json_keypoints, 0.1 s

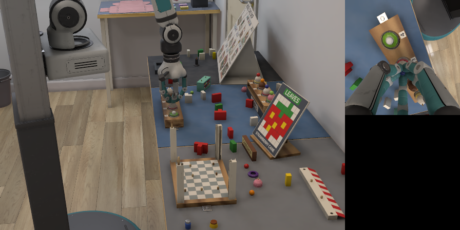R 403 -36 74, 0 0 -100, 7 100 0, 9, tips 0 -11 146, 11 -4 146, 8 10 146, -7 11 146, -12 -4 145. Base. Camera -121 -1567 756, 29 86 -42, 94 -33 -3
{"arm": {"points": [402.4, -35.4, 193.6, 401.7, -49.8, 73.6, 403.6, -21.2, 73.6], "thumb": [0.0, -11.1, 145.9], "index": [10.5, -3.8, 146.0], "middle": [8.0, 9.8, 146.2], "ring": [-7.0, 11.2, 146.4], "little": [-11.7, -3.7, 145.5]}, "base": [0.0, 0.0, 0.000]}

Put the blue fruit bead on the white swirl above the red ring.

{"arm": {"points": [402.4, -35.0, 200.8, 401.7, -45.2, 80.8, 403.0, -25.3, 80.8], "thumb": [0.0, 1.9, 138.9], "index": [-6.5, 3.2, 135.0], "middle": [-4.0, -5.2, 135.2], "ring": [3.0, -5.8, 134.4], "little": [4.3, 1.3, 135.5]}, "base": [0.0, -0.1, 0.000]}
